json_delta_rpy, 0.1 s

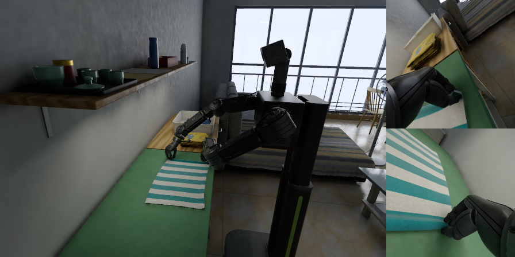R 629 -200 795, 6 9 -99, 57 82 10, 9, tips 12 22 105, 18 43 106, 3 43 105, -11 41 103, -23 45 92. L 380 -202 794, -1 3 -100, -27 96 3, 3, tips 12 -28 105, 18 -42 106, 3 -46 106, -11 -45 103, -24 -46 92. Base. Camera 288 1062 1500, 14 -93 -35, -99 -16 2

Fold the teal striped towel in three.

{"right": {"position": {"x": 0.4, "y": 0.3, "z": 0.4}, "grip": 0.00, "little": {"little_x": -0.1, "little_y": -1.2, "little_z": 0.0}}, "left": {"position": {"x": 0.0, "y": 0.5, "z": 0.1}, "grip": 0.00, "middle": {"middle_x": -0.1, "middle_y": 1.2, "middle_z": -0.1}, "ring": {"ring_x": 0.4, "ring_y": 1.5, "ring_z": -0.3}, "little": {"little_x": 0.4, "little_y": 1.3, "little_z": 0.1}}}
